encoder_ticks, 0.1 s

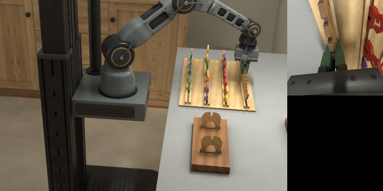R joints -21 46 75 1 60 112, 579 203 73, -1 1 -100, -100 3 1, 6. Torso joints 397. Base. Camera 299 -1675 888, -7 89 -46, 100 9 2
1808,2567,2898,2055,2729,3327,6,397,0,0,2048

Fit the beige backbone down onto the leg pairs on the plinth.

1808,2543,2887,2055,2763,3327,0,397,0,0,2048
